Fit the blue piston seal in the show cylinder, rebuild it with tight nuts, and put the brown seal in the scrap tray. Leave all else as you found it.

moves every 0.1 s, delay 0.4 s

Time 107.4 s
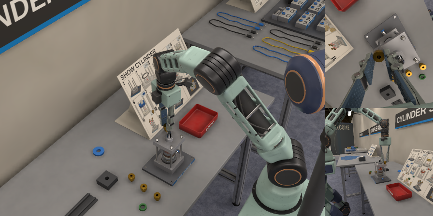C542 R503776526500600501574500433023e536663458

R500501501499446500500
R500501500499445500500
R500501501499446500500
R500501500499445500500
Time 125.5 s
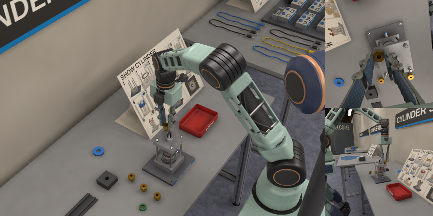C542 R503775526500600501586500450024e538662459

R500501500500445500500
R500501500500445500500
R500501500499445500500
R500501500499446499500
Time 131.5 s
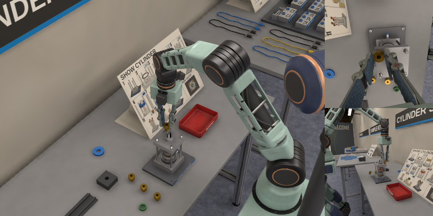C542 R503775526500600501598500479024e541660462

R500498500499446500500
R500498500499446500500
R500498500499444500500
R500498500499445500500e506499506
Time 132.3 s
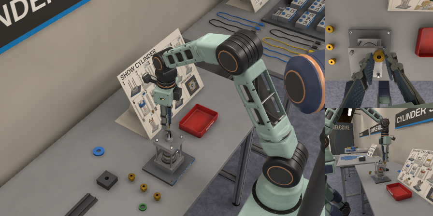C542 R503775526500600501511499599024e549658469

R500497500499446500500
R500497500499446500500
R500496500499445500500
R500496500499445501500
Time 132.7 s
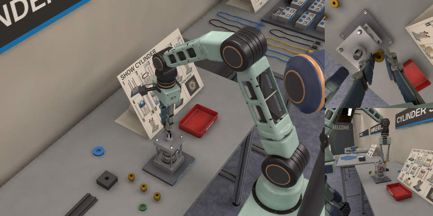C542 R503775526500600500434500575024e553658473

R500496500500449501500
R500499499500469500500
R500501499500488500500
hold
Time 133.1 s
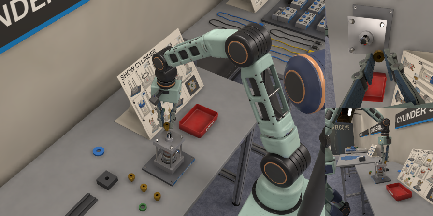C542 R503775526500600500401500513024e555658476

hold
R500490500500501500500
R502481500500505500500
R511480500500520500500
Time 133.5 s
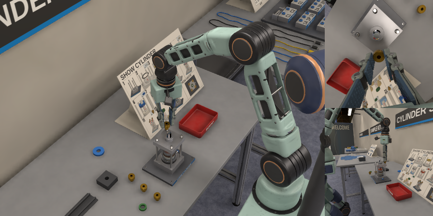C542 R503774526500600500407500464023e558657477

R522488501500537499500
R532501502500545499500
R538513502500547500500
R540522502500548500500
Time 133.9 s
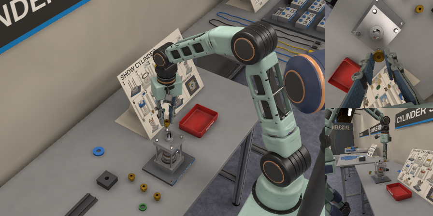C542 R504768526500600500404500471023e560655474

R537526502500547499500e500499498
R532532502500548499500e493503503
R526537501500549499500
R524540501501549499500
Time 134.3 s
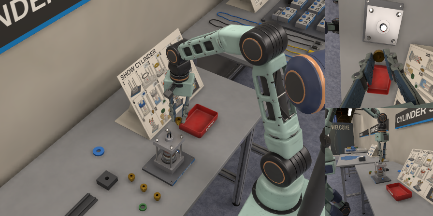C542 R518771527499600500407499538023e564653471

R522540501501547499500
R521540500501547500500
R519539501501547500500
R514536501501547500500
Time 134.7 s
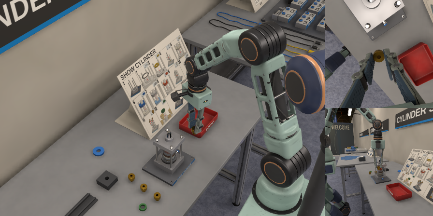C542 R531786528500600499457500590023e560655474

R508530500501542500500
R504522500500525500500
R501516499500509500500
R500508500
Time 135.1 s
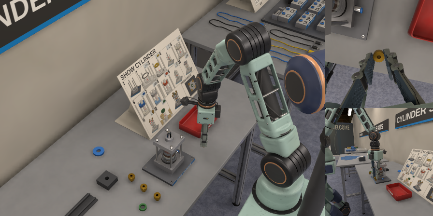C542 R540803528500600500528500596023e552662483

hold
hold
hold
R500501500500500500513
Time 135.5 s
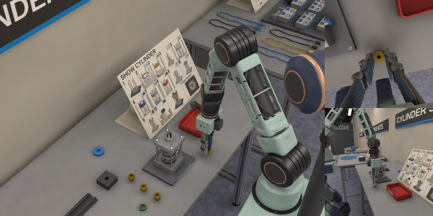C542 R542812528500600500557500582023e549666487

hold
hold
R500499500
R500497500500500500540
R500489500500500500540
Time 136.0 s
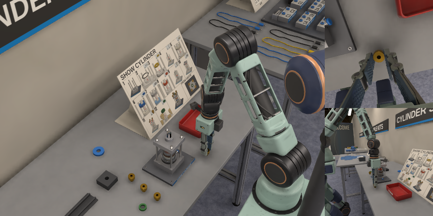C542 R542812528500600500557500582029e549666487

R500480500500500500540
R498471499500500500540
R497464499500500499532e507483473
R494456498e511481468
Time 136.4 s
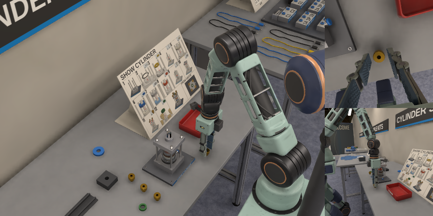C542 R542811528500600500557500582048e549665485

R491449497e518480467
R489446497e523482469
R485448496e522486473
R474454492
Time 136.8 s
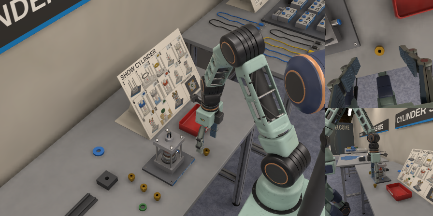C542 R541798528500600501557500582100e554657474

R463463487
R455475484
R452484483
R453493483
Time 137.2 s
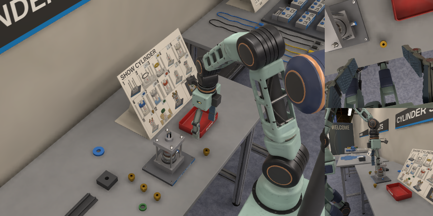C542 R536778526500600501557500582100e561652464

R456502485
R472516491500500501500
R486528495
R496536498
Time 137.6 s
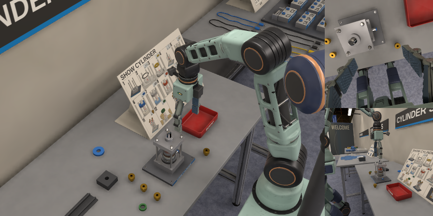C542 R516765519501600500557499582100e559651459

R499537500
R501531500
R501520500500500501475
R500509500
